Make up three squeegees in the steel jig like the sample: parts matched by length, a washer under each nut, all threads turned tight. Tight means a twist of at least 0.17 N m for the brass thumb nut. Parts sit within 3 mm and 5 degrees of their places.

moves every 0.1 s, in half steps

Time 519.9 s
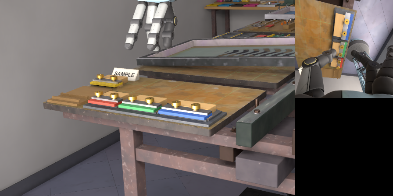C517 R506554570499600497456497410045t500465676i530624657m500533678r470625657e411422590

hold
hold
hold
hold
hold
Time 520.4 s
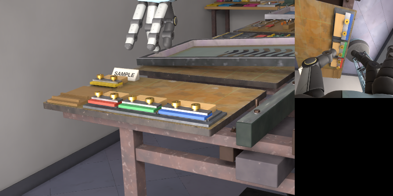C517 R506554570499600497456497410045t500465676i530624657m500533678r470625657e411422590

done
